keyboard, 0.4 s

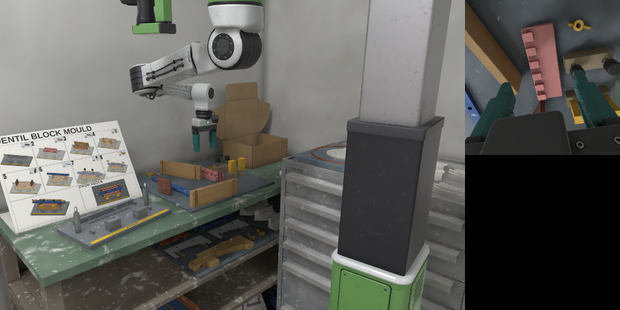R -115 383 1508, 0 100 0, 72 0 69, 74. Base. Camera 515, 0 27 96, 100 0 0

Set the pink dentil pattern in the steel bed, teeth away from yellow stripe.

> f9
